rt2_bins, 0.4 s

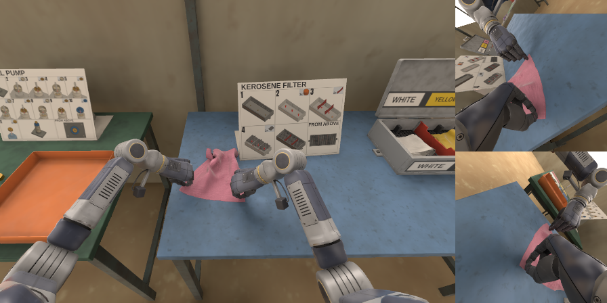R 497 -49 15, 20 1 -98, -2 100 0, 0, tips 15 41 123, 17 52 124, 6 44 67, -9 40 59, -21 40 53. L 547 152 15, 26 0 -97, -2 100 0, 0, tips 15 -41 123, 16 -54 125, 7 -44 66, -10 -42 59, -21 -41 53. Base. Head 0 45. Camera 115 0 615, 70 0 -71, 0 -100 0

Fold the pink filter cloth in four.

0 106 119 128 128 138 128 255 128 126 129 127 130 129 128 128 130 128 128 130 128 128 130 93 122 128 127 142 128 254 128 129 129 128 127 128 128 128 130 128 129 131 128 129 130 128 128 128 128 128
